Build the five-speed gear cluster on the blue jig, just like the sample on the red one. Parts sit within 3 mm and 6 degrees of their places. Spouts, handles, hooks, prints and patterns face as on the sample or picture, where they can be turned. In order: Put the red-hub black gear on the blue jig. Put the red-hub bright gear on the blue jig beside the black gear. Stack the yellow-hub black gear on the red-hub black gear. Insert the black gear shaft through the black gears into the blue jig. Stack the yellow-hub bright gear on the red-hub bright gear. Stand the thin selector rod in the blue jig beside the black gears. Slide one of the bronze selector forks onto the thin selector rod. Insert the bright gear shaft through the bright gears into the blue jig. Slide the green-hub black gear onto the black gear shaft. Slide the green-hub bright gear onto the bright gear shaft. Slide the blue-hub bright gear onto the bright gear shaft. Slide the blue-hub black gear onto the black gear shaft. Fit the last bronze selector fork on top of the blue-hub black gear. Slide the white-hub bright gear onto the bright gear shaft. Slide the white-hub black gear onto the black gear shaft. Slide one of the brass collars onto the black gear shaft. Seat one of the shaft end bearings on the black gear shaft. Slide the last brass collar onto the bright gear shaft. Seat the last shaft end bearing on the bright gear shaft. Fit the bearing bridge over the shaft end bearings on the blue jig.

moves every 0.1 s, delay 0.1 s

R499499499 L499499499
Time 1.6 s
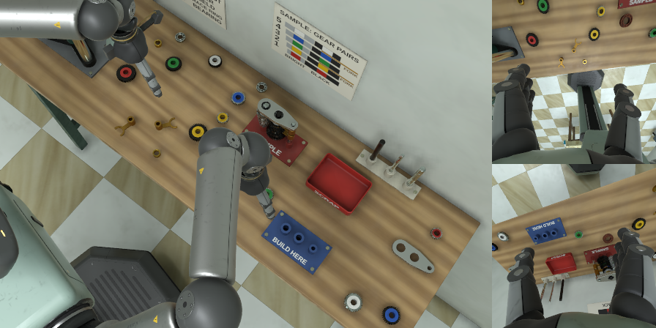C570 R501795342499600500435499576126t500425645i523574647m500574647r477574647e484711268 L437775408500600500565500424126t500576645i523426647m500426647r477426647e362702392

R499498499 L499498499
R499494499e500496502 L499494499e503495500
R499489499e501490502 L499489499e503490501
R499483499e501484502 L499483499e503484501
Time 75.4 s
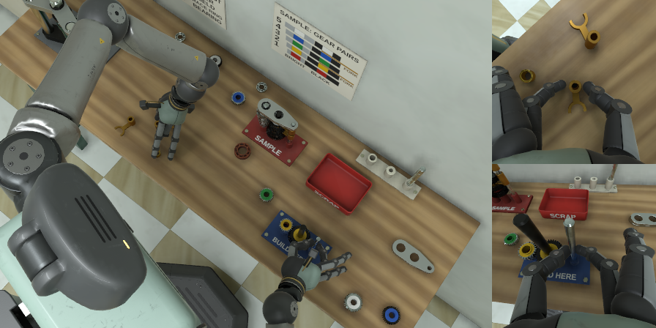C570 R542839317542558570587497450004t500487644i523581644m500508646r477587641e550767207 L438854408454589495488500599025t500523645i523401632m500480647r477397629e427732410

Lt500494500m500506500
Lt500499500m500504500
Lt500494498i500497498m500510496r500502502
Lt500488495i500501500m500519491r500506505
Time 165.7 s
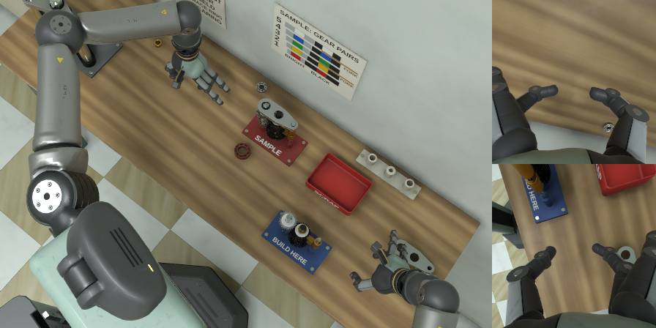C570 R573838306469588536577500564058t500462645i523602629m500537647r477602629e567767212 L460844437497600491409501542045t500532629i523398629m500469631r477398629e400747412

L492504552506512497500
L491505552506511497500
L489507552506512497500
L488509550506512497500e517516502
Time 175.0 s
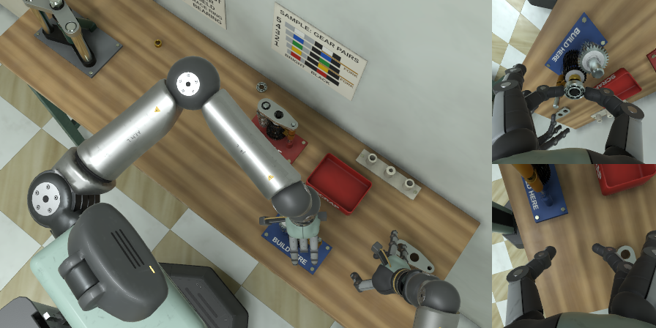C570 R574838306469588536577500564058t500462645i523602629m500537647r477602629e568767212 L534824326512599500500500600026t500523628i523421645m500480630r477421645e473725372

L499501500t500501500i500499500m500500501r500499500
Li500499500m500499500r500499500
Lt500501500
Lt500501500m500499500
Lt500503500m500497500
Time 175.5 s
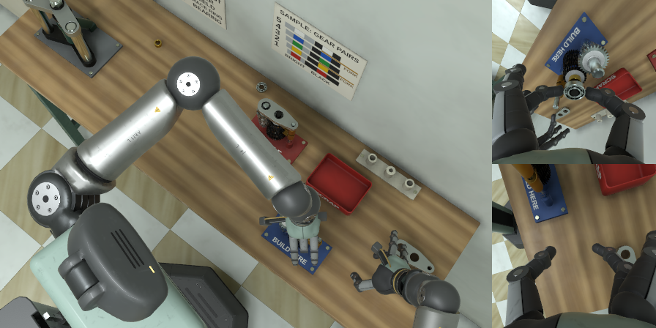C570 R574838306469588536577500564058t500462645i523602629m500537647r477602629e568767212 L534824326512599500500500600030t500525628i523421645m500478630r477421645e473726372

Lt500507501i500492496m500493500r500492496
Lt500508501i500486492m500492500r500486492
Lt500505500i500486492m500495500r500484491
Lt500502500i500488492r500487491
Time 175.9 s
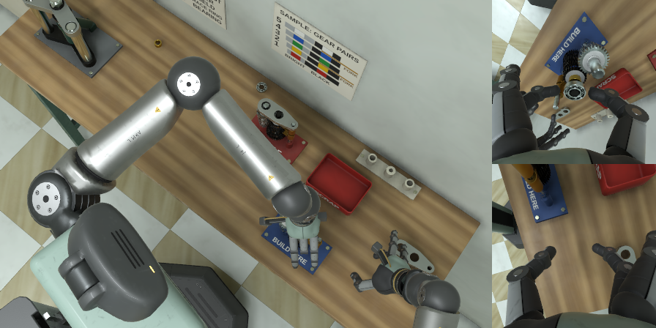C570 R574838306469588536577500564058t500462645i523602629m500537647r477602629e568767212 L534824326512599500500500600042t500531629i523412640m500471630r477412640e473726372

Li500491493r500490492
Lr500493494
Li500496497r500495496
Li500496497
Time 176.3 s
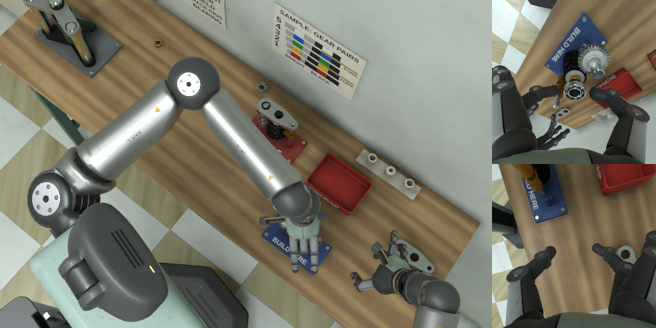C570 R574838306469588536577500564058t500462645i523602629m500537647r477602629e568767212 L534824326512599500500500600044t500532629i523403634m500470630r477400631e473726372

Lr500499499
L498498501i500497497
L498492500i500497497
L498485500i500496497
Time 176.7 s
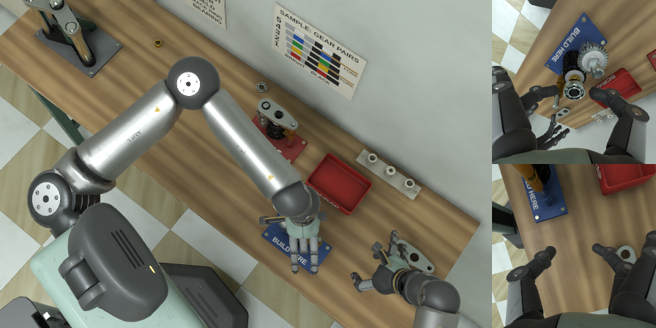C570 R574838306469588536577500564058t500462645i523602629m500537647r477602629e568767212 L534823326512599500500500600044t500532629i523401632m500470630r477398629e473725372

L497482499
L497482499
L498488500i500499499
hold
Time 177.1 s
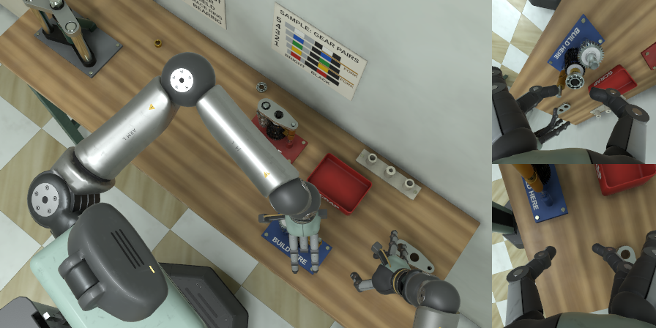C570 R574838306469588536577500564058t500462645i523602629m500537647r477602629e568767212 L534816326512599500500500600044t500532629i523397629m500470630r477398629e471722372

hold
L498499500
Lt500500506m500506503
Lt500486504
Lt500487504m500506503
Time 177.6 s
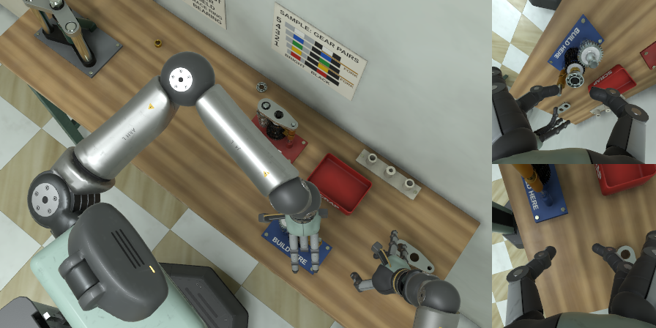C570 R574838306469588536577500564058t500462645i523602629m500537647r477602629e568767212 L533816326512599500500500600042t500532631i523397629m500472632r477398629e471721372

Lt500484502m500506503
Lt500484500m500507503
Lt500486500m500507503
Lt500490500m500507502
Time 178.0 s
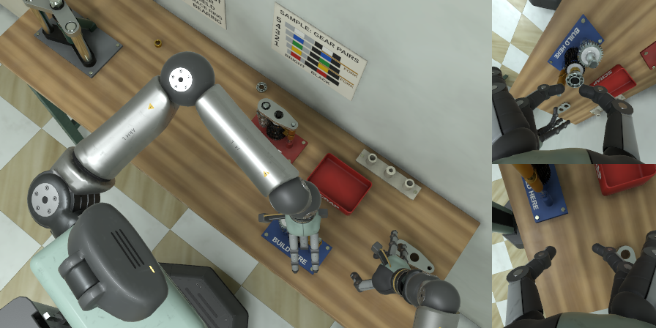C570 R574838306469588536577500564058t500462645i523602629m500537647r477602629e568767212 L533816326512599500500500600017t500515634i523397629m500480636r477398629e471721372

Lt500495501m500507502
Lt500498502m500507502
Lt500500502m500507502
Lt500501502m500506502
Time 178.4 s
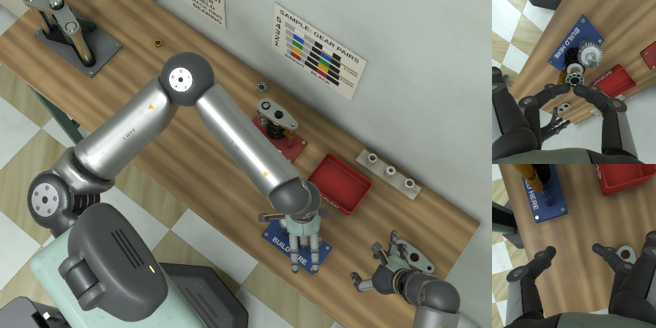C570 R574838306469588536577500564058t500462645i523602629m500537647r477602629e568767212 L533816326512599500500500600002t500508637i523397629m500488639r477398629e471721372

Lt500501502m500503502
Lt500501502m500500503
Lt500502503m500498503
L499500500t500504504m500497504
L499501500t500505504m500496503
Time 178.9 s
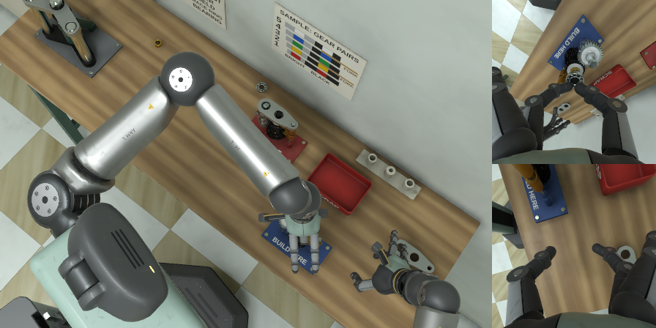C570 R574838306469588536577500564058t500462645i523602629m500537647r477602629e568767212 L534816326512599500500500600003t500511641i523397629m500490643r477398629e471721372

Lt500505504m500496503
L498501500t500503502
L498503501
L498505501
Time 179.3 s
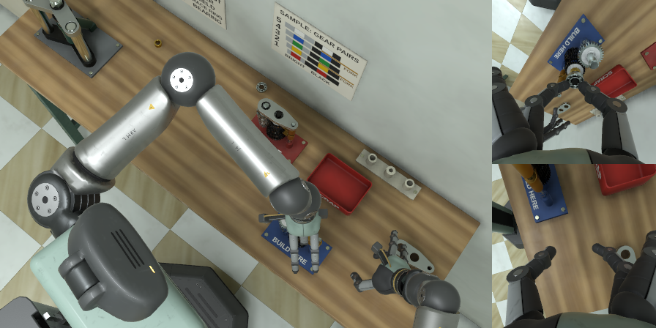C570 R574838306469588536577500564058t500462645i523602629m500537647r477602629e568767212 L534817326512599500500500600013t500516645i523397629m500486646r477398629e471722372

L498508501
L498509501m500498502
L498512501t500500501
L498514501m500499503
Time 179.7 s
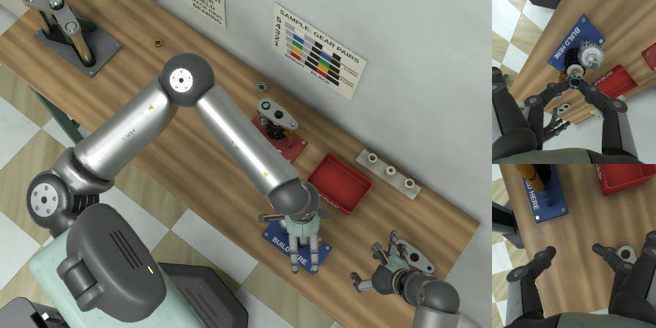C570 R574838305470588536577500564058t500462645i523602629m500537647r477602629e568767212 L534818326513599500500500600013t500516644i523397629m500486646r477398629e472723372

L498515501t500500502
L498514501
L497513501t500501502
hold
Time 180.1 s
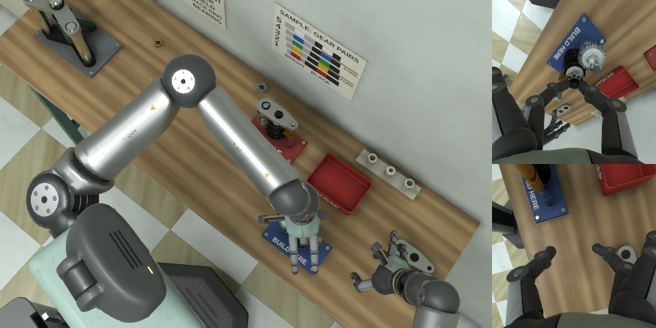C570 R574838305469588536577500564058t500462645i523602629m500537647r477602629e568767212 L534820325513599500500500600013t500516645i523397629m500486647r477398629e472724372

hold
L497513502
L497514502e504505498
Lt500500499m500499500
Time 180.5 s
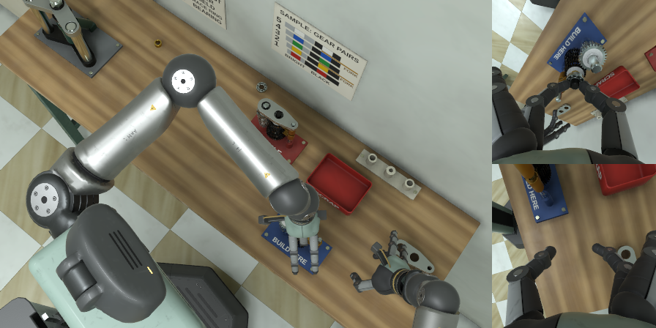C570 R574838305469588536577500564058t500462645i523602629m500537647r477602629e568767212 L534820325513599500500500600013t500517646i523397629m500486647r477398629e472724373

Lt500499498m500498500
Lt500498497m500497501
Lt500497497m500496503
L497510501t500516501m500481503
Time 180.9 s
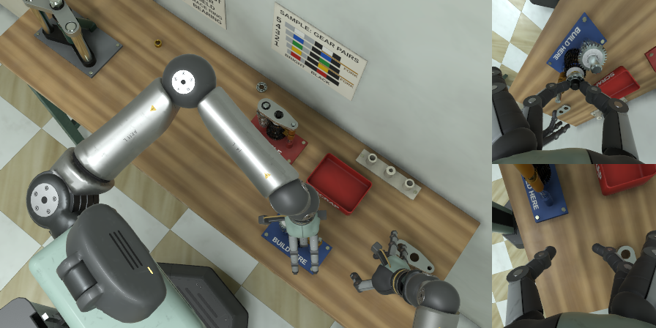C570 R574838305469588536577500564058t500462645i523602629m500537647r477602629e568767212 L534821326513599500499500600014t500517644i523397629m500486644r477398629e472724372

L497502501t500528501m500476495
L497493501m500479491
L498484500m500491487
L496479503t500502498i500501501m500498501r500500501
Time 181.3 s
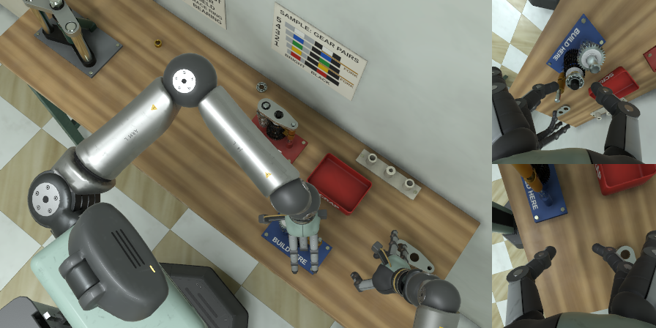C570 R574838306469588536577500564058t500462645i523602629m500537647r477602629e568767212 L534818326512599500500500600056t500541645i523397629m500468636r477398629e471722372

L489480512500497500500t500484493i500505504m500515499r500505504
L483483523500493500500t500500496i500500499m500500496r500501500
L476491535500490501500t500501493i500499499m500498494r500499499e475494524
L471500542500488501500t500504492m500494495e471499528
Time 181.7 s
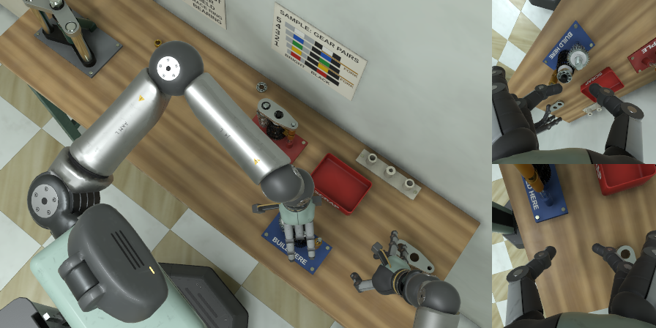C570 R574838305469588536577500564058t500462645i523602629m500537647r477602629e568767212 L529811333512599501493500600043t500535641i523400631m500474634r477403634e466719376

L469506544500486501500t500499492e470504530
L469508544500486501500e470507529
L469510544500486501500t500498496e468509528
L469511545500486501500t500498497e467511526
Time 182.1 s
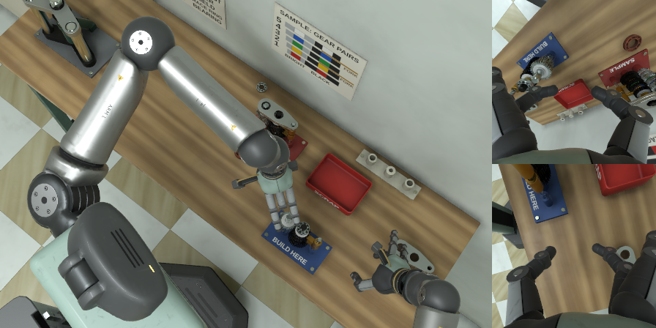C570 R574838306469588536577500564058t500462645i523602629m500537647r477602629e568767212 L514815355510599503470500595048t500535631i523397629m500469630r477399631e448721392

L469512545500486502500t500495501i500502502m500509497r500500499e467511524
L469512545500486501500t500501501i500499500m500499500r500498498e466511522
L469511544500486501500t500500499m500498501r500497497e466512519
L468511544499486501500r500497498e464512517
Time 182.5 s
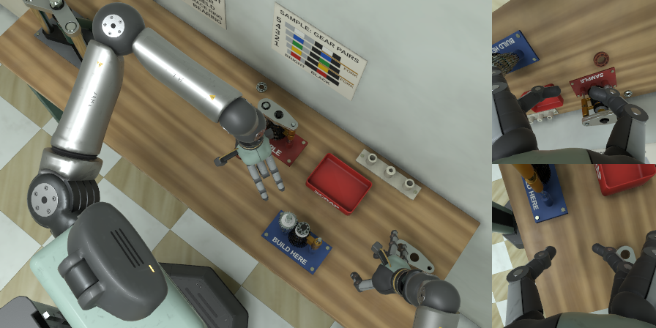C570 R574838306469588536577500564058t500462645i523602629m500537647r477602629e567767212 L503819372508600504453500588043t500533631i523397629m500472630r477401632e437724400

L469512544499486501500
L469511544500486501500r500497498
L469511544500486501500
L470511544500486501500
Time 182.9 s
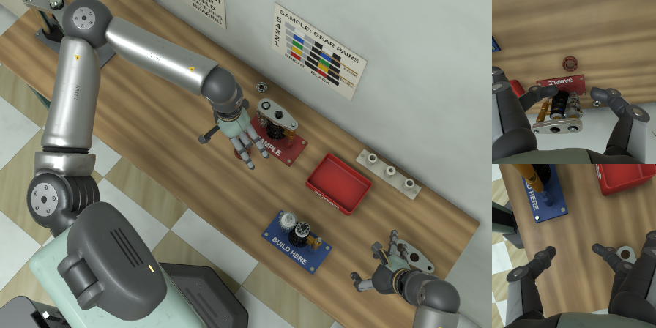C570 R574838306469588536577500564058t500462645i523602629m500537647r477602629e567767212 L490824391506600504435501576046t500533629i523398630m500469631r477397629e420730407

L470511544500486501500e470511505
L470511543500487500500e472510503
L470511544500487500500e473513503
L470511543500486501500e478512502
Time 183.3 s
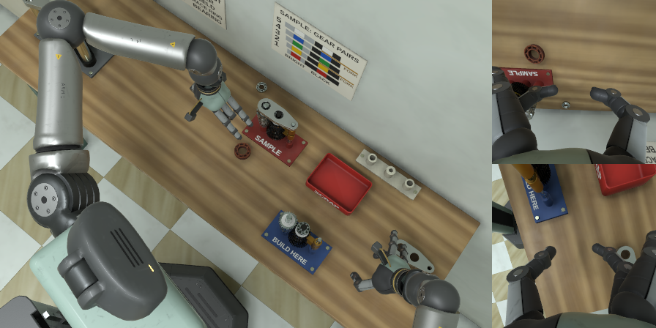C570 R574838306469588536577500564058t500462645i523602629m500537647r477602629e568767212 L476830413504600504419501559046t500533629i523398630m500469631r477398630e402737410

L470511543499486501500e481511501
L471511543499486501500e485511501
L470511544500486501500e485509500
L470511543500486500500e489509500
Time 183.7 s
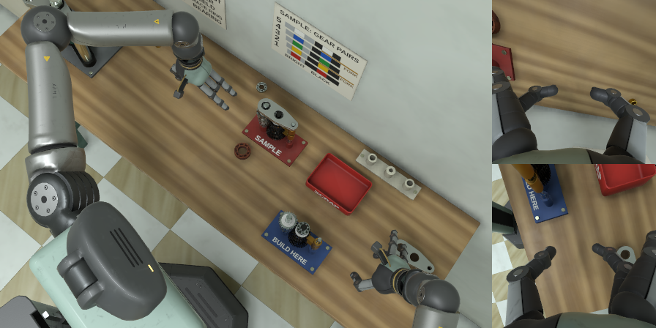C570 R574838306469588536577500564058t500462645i523602629m500537647r477602629e568767212 L464835430502600503410501543046t500533629i523398630m500469631r477398630e395741410

L470510543500486500500e494509501
L470511543500487501500e497508501
L470511543500487500500e503507502
L471512542500486500500
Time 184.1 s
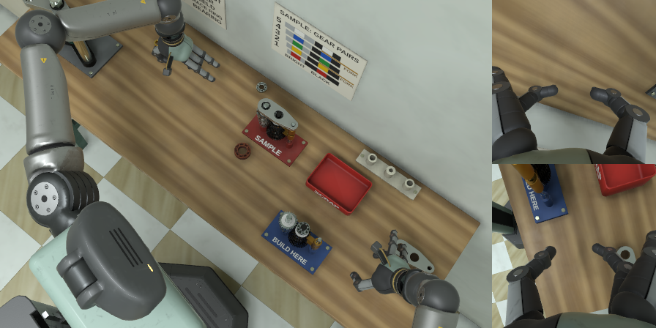C570 R574838306470588536577500564058t500462645i523602629m500537647r477602629e568767212 L451840450501600502403501524046t500533629i523398630m500469631r477398630e391745410

L471512544500486500500
L471515542500486500500e516516505
L473518538500486500500
L476520533500486501500
